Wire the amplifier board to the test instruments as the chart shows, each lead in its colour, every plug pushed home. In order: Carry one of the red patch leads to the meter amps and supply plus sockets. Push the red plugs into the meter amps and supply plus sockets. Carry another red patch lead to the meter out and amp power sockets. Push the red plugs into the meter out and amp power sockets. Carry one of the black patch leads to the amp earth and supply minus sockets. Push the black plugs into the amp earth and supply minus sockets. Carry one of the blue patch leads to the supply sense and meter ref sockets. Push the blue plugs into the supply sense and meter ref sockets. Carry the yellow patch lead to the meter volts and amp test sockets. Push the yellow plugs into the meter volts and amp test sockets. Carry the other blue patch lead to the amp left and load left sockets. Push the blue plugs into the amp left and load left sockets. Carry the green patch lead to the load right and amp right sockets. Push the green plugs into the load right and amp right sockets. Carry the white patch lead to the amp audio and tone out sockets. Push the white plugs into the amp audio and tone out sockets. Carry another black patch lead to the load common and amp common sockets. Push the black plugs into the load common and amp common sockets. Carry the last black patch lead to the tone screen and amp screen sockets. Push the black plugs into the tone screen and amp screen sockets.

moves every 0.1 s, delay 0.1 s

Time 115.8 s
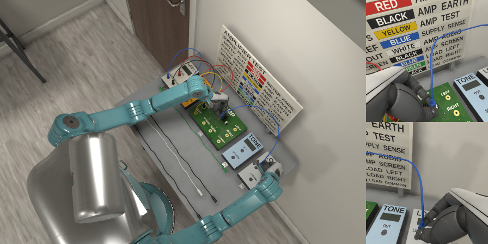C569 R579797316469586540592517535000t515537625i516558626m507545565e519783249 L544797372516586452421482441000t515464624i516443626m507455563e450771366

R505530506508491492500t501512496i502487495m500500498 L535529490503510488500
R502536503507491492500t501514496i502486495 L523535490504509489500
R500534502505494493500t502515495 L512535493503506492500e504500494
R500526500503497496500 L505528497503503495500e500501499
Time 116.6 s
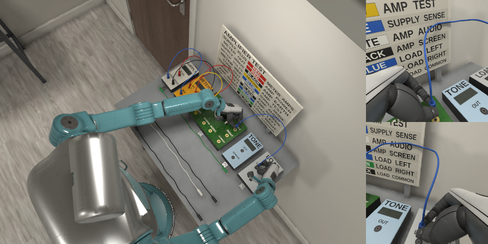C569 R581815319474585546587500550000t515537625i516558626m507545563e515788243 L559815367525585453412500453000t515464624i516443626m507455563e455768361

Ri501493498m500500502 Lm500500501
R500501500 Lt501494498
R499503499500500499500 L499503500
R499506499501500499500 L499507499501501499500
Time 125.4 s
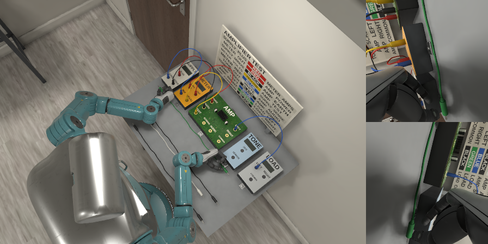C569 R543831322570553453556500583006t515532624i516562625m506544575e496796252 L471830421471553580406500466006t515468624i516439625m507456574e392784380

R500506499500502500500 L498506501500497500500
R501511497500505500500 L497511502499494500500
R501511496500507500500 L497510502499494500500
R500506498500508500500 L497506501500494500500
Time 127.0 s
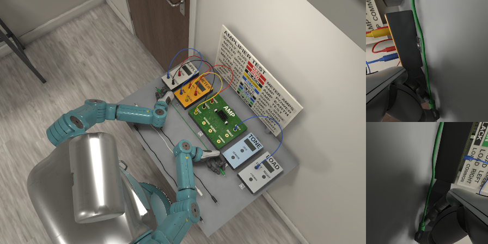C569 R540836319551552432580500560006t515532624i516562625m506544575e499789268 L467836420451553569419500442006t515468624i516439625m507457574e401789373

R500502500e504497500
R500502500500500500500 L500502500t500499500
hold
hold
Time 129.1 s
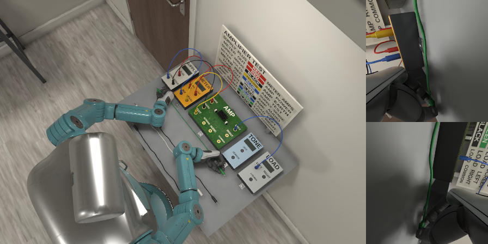C569 R541834319551555434580500561000t515537624i516558626m506544566e503788265 L467834419452555568418500443000t515463624i516442625m507456565e400789374

R512462494512502509500t501509497i502490497m500501498 L511461491488498492500t501493498i501508498
R517461493513503510500t501510497i502489496 L514460489486497491500t501491497i501509497e508492509
R520463492513503510500t501511496i501487495 L516464486485496490500t501490497i502510497e513494507
R521466491513504511500t502513496i502486495 L518467485485496490500t501488497i502512496
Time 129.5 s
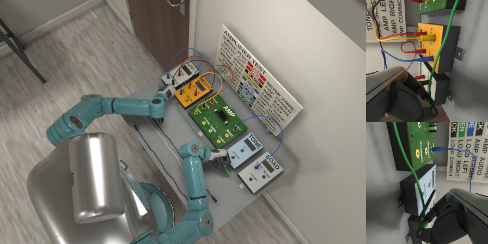C569 R546817316539573445581500558000t515536624i516558626m507545563e514785256 L473817415459573554420499440000t515464624i516442625m507455563e401785379

R522470491514504511500t502514495 L518471484485495491500t501488496
R522473491514505511500 L518473483485495491500t501490497i501510497
R522477490513506511500 L518476482485494491500t502489496i502511496
R523480490512506511500e513491489 L517479481485494491500t501493498i501508497m500500499
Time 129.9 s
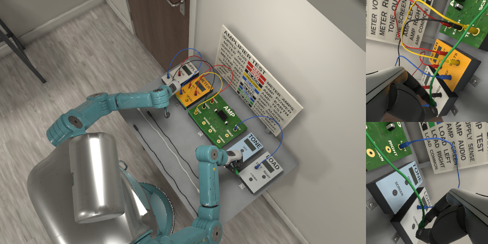C569 R554806314525587458584503554000t515537624i517558626m507545563e519783251 L480806408467587536423497436000t515463624i516442625m507455563e408785379

R523483491512506511500e514489488 L517483480485493491500t501496499i501505498m499500500
R522485490513507511500t501511497i501488496 L517485480486493492500m500500501
R521488490513507511500t501507498i500492497 L517488479486493492500m500500502
R520490489513506511500t501506498i500493498m500500501 L518490477485493491500
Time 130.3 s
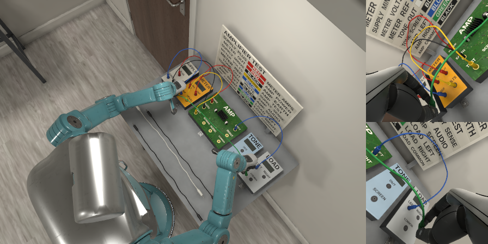C569 R563799310506596474588508547000t515537624i516558626m507545563e524780246 L488799398477596513429492430001t515464624i516442625m506455563e418785375

R519492489513506511500 L518493475485493491500
R518495489513506511500m500499502 L519494474486494491500
R517496489514506510500i501493498 L521496474486494490500e514503487
R516497489515505510500 L524498473486495489500e509500494
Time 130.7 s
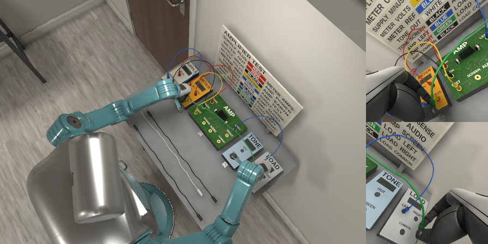C569 R571795306485599496590515540000t515536624i516558626m507544564e526779242 L497795385492599487435485425001t515464624i516442625m507455564e428787368

R516499491515504510500 L529499473486496489500e507497500
R518500493515503509500 L535500473486497489500t500494498e508494502
R519501497514501507500 L541501475488499488500t501492498i501507498e510493501
R518502501513499506500 L546501479490501488500t501491497i501508497m500500499e512490504
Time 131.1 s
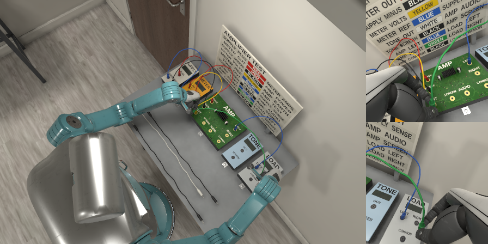C569 R577794303473595516590519539000t515536624i516558626m507544565e526780239 L509795374507595469437480425001t515464624i516441625m507455564e430785368

R517504505513497504500 L548504483492503488500t501490497i501510497e514488505
R517506507512495501500 L549506486495505488500t501489496i502511496e514486506
R515511508512492498500t501507498i501492497 L548511487498508487500t501488496i502512496m500500499e513486506
R513517507512489496500i501493498 L544517488500510487500e511493499
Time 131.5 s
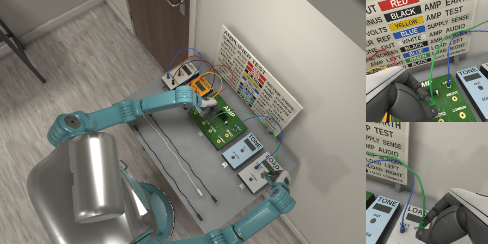C569 R584796306466588532587517546000t515536624i516558626m507544565e527779239 L530796366520588458431482430000t515463624i516442625m507455564e437780370

R509526505511489494500i501492498 L535526489503510487500e507502490
R505534503509491492500t501509497i501491497m500501499 L525534490505510487500
R502535501507493492500t501510497i502489496 L515536493505508490500
R500530500505496495500t501511497i502488496 L506532496504505493500
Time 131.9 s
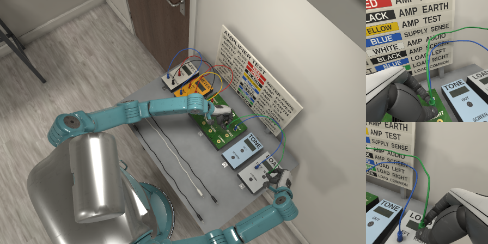C569 R589806308467585541579502561000t515536624i516558626m507544564e525780239 L546806361529585456419497441000t515463624i516442625m507455563e440779367

R500520500502498497500t501513496i502488496m500500499 L502522498
R500510500t502512496i502489496 L500510500t501490497i502510497
R500502500t501507498i501493498 L500503500501500499500t500494498i501506498
Rt501506498 Lt500496499i500505499m500500501
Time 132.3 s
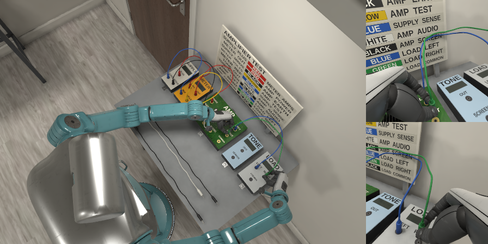C569 R589816308469585543576495565000t515536624i516558626m507545563e523782239 L548815360533585458417504445000t515463624i516442625m507455563e439782364

Ri501493498m500500501
Lm500500502
Rm500500502
hold
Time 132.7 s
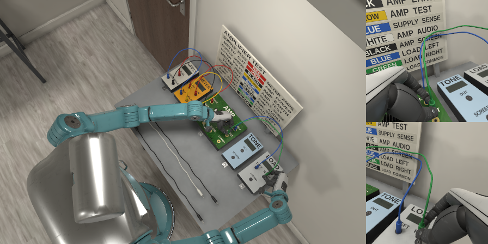C569 R589815308469585543576495564001t515536624i516558626m507545564e523783239 L548815360533585458417505445001t515464624i516441626m507455564e439782364

hold
hold
R500502499501500500500 L499503500
R500504499502500499500 L499505499501500499500
R499506500 L499507499
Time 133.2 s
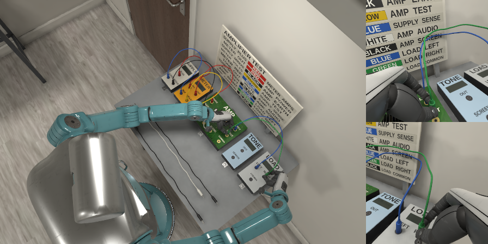C569 R589816308470585543576495564001t515536624i516558626m507545565e523783239 L548816360533585458417505445001t515464624i516442626m507455565e439782364

R499506500501500500500 L499506500
R500506500 L500506500
R500506500 L500505500
L500504499
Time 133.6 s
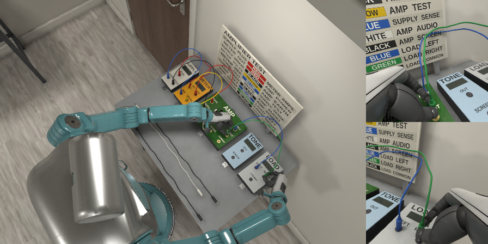C569 R589818308470584545576493564001t515536624i516558626m507545565e522783238 L548818360534585459417507445001t515464624i516442626m507455565e438783363

L500502500
R500501500
hold
R500501500t500508498i501491497 L500501500t501493498i501507498
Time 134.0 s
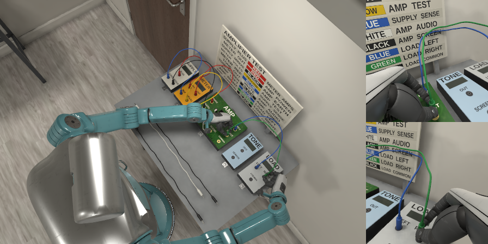C569 R589819308470584545576493564000t515536624i516558626m507545565e522783239 L548819360534585459417507445001t515464624i516442626m507455565e439783363

R500504500t501510497i502489496m500500499 L500504500t501491497i502509497m500500499
R500507501t501511497m500500498 L500507500
R500507501t501512496i502488496 L500507499t501489496i502511496
Rt500514495i502487495 Lt500487496i501513495m500500499
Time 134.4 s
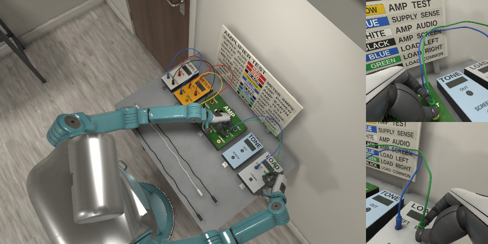C569 R589819308470584545576493564000t516536624i516557626m507545564e522783239 L548820360534585459417507445000t516463624i516442625m507455564e439783363

Rt501516494i503484494 Lt500485495i502515494
Rt501518494i503482493 Lt501483494i503517493
Rt501520493i503480492 L500502500t501480493i503519493
Rt501522491i503478490m500500499 Lt502478491i504521491m500500499
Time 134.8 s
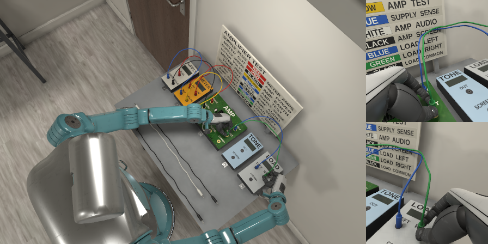C569 R589820308470584545576493564000t516537624i517557626m507545563e522783239 L548821360534585459417507445000t515463624i516443625m507455563e439783363

hold
Lt502479492
hold
hold
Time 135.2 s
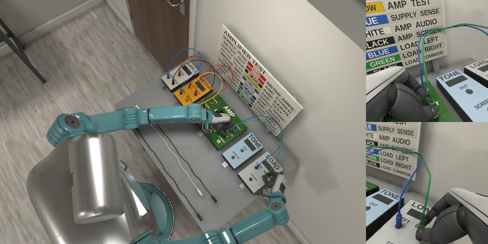C569 R589820308470584545576493564000t516537624i517558626m507545563e522783239 L548821360534585459417507445000t515463624i516442625m507455563e439783363

hold
R500501500t500511496i501488496 L500501500t501489496i502511496
R500499500t500500501i500499500 L500499500t500500499i500501500
R500493501497500503500t500499500i500501500 L501493500498500503500t500501500i500499500
R501488502496500505500t500499500i500501500 L503486500496500505500t500501500i500499500
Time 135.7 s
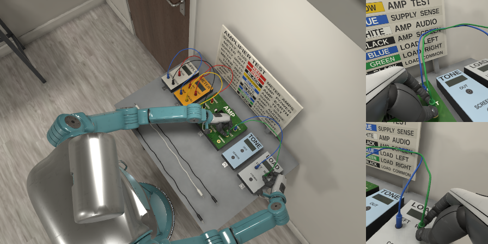C569 R589820308469584544576494564001t515536625i516559626m507545562e522783239 L548821360533585459417506445001t515464624i516441626m507455563e439783363

R501489502497500504500t500499499i500502499 L503488500497500504500t501501500i500498500
Rt501498499i500502499 L501495500t501502500i500497500
Rt501497500i500504500m500500502 Lt500504500m500501503
Rt500497500i499503500m500497504 Lm500501504
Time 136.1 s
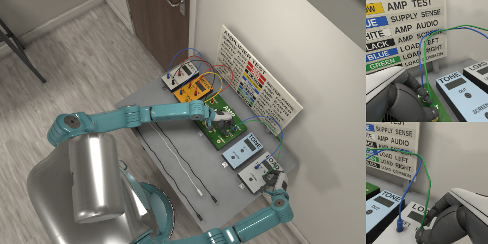C569 R589817309465584541577500564004t516534624i516561625m507545563e524781240 L548817359529585456417500445004t516466624i516439626m507455563e441781364

Rm500500505 Lm500503506
Ri499500500m500500504 Lm499500507
Rm499502505 L500500501
Rm499500506 Lm500499504
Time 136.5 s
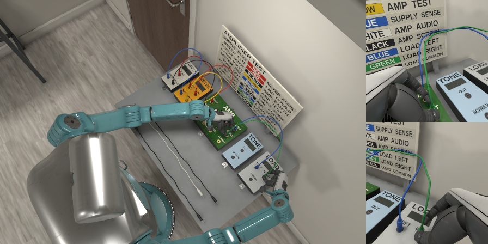C569 R589817309465584541577500564007t516532624i516563625m507544567e524781240 L548817360529585456417500445006t515469624i516437626m507458569e441781364

L500500501
Rm500499503 Lm500500502
hold
Rm500500501
Rt499504500i500495500 Lt500496500i500506500
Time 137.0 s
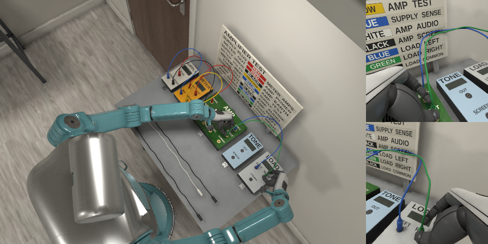C569 R589817309465584541577500564007t516532624i515563625m506543574e524781240 L548817360529585456417500445007t515469624i516437626m506457574e441781364

hold
Ri501494500 Lt500496500i501506499
Rt500503500i501494500 Lt500496500i501506499
Rt500503500i500494500 Li501505500
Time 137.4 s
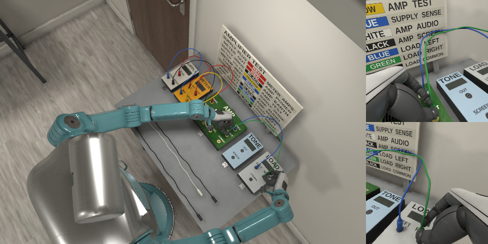C569 R589817309465584541577500564000t515535624i516557626m506544574e524781240 L548817360529585456417500445000t516465624i516444625m506457574e441781364

Rt500503501i500495500 Li500501500
Rt501501500i501496499 Lt500497499i500502499
Rt501505498i501493497m500500498 L500501500t501493498i501506497m500500497
Rt501512496i502487495m500500497 Lt500492497i501508497
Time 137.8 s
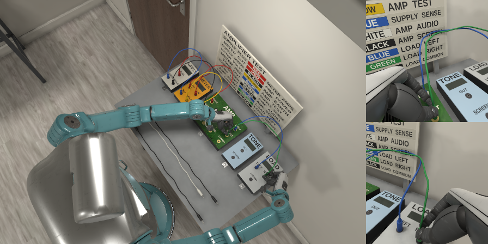C569 R589817309466584541577500564000t515535625i516553626m506544574e524781240 L548817360529585456417500445000t516463624i516445625m506457574e441781364

Rm500500497 Lt500491497i501509497m500500497
R500503500t501514496i502489496m500500497 L500503500m500500497
R500509499m500500497 L499509500t500494498i501506498m500500497
R499513499t501515496m500500497 L499513500t500495499i501505499m500500497
